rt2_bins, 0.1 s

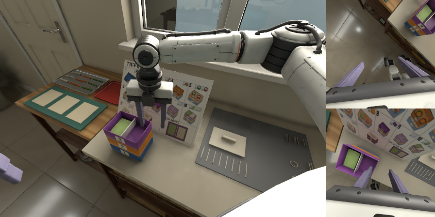R 472 -138 179, 0 0 -100, -51 -86 0, 63. L 362 251 295, 0 0 -100, 0 -100 0, 128. Base. Head -24 44. Camera 145 -33 581, 66 -29 -70, -41 -91 0

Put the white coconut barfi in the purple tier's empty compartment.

0 114 114 127 129 133 140 130 128 128 128 128 128 128 0 128 128 128 128 128
